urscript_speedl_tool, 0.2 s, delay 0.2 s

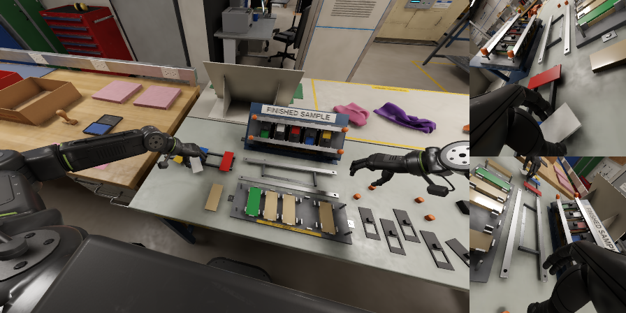R 416 444 260, 0 100 0, -73 0 68, 49, tips 12 8 105, 20 70 105, 5 70 105, -8 33 55, -18 33 50. L -155 523 370, 2 100 2, -94 3 -35, 38, tips 13 -13 104, 20 -63 105, 6 -64 105, -8 -33 55, -18 -33 50. Base. Camera 1426, 0 79 62, 100 0 0

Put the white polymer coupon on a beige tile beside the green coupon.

speedl(in_tool([0.000, 0.000, 0.000, 0.00, 0.00, 0.00]), a=5) # right
rq_move(99) # right
set_thumb([0.000, 0.000, 0.000]) # right
set_index([0.000, 0.000, 0.000]) # right
set_middle([0.000, 0.000, 0.000]) # right
set_ring([0.000, 0.000, 0.000]) # right
set_little([0.000, 0.000, 0.000]) # right
speedl(in_tool([0.001, -0.002, -0.005, 0.00, 0.00, 0.00]), a=5) # left
rq_move(188) # left
set_thumb([0.006, -0.030, -0.010]) # left
set_index([0.002, 0.019, -0.003]) # left
set_middle([-0.002, 0.015, -0.008]) # left
set_ring([0.000, 0.000, -0.005]) # left
set_little([0.003, -0.002, -0.005]) # left
set_base([0.000, 0.000, 0.00])
